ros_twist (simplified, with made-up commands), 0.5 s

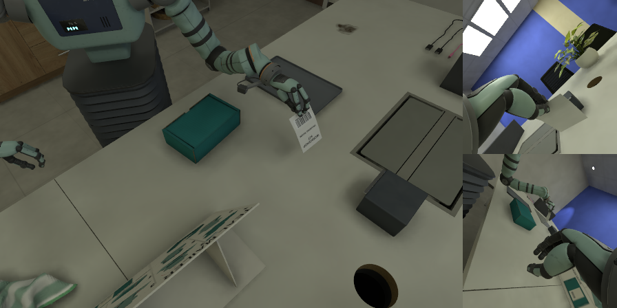R 484 -152 886, -1 35 -94, -1 94 35, 19, tips 12 24 105, 18 55 105, 3 55 105. L 487 547 928, 57 37 -73, -61 -40 -68, 0, tips 13 -34 104, 19 -41 105, 4 -44 104. Base. Camera 1006 279 1470, -61 9 -79, 18 98 -3

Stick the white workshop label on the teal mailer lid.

right_twist: {linear: {x: 0.000, y: 0.000, z: 0.000}, angular: {x: 0.00, y: 0.00, z: 0.00}}
right_gripper: {position: 0.019}
right_thumb: {thumb_x: 0.000, thumb_y: 0.000, thumb_z: 0.000}
right_index: {index_x: 0.000, index_y: 0.000, index_z: 0.000}
right_middle: {middle_x: 0.000, middle_y: 0.000, middle_z: 0.000}
left_twist: {linear: {x: 0.082, y: -0.073, z: 0.001}, angular: {x: 0.00, y: 0.00, z: -0.15}}
left_gripper: {position: 0.000}
left_thumb: {thumb_x: 0.000, thumb_y: 0.000, thumb_z: 0.000}
left_index: {index_x: 0.000, index_y: 0.000, index_z: 0.000}
left_middle: {middle_x: 0.000, middle_y: 0.000, middle_z: 0.000}
cmd_vel: {linear: {x: -0.006, y: -0.003}, angular: {z: 0.146}}
